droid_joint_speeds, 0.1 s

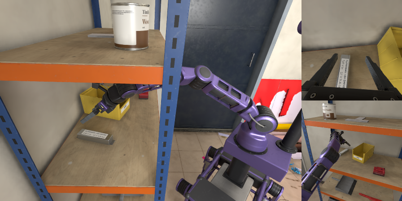R joints -115 -59 -115 58 -90 55 -124, 608 -549 117, 39 -65 -66, -85 -52 1, 80. Torso joints 61. Camera 827 41 518, -63 -61 -49, -71 71 3

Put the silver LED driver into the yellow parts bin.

[-0.07, -0.13, -0.19, 0.29, -0.28, -0.13, 0.54, 0.00, 0.000]
